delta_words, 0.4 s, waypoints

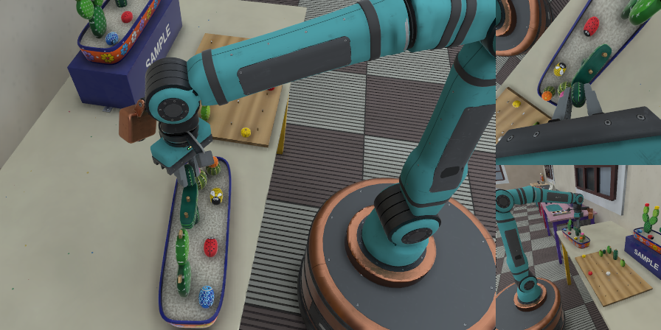R -122 664 505, 0 100 0, -65 0 -76, 24. Camera 1583, 0 78 62, 100 0 0

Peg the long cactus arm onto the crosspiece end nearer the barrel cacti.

R down 15 tipaway 0 close 23
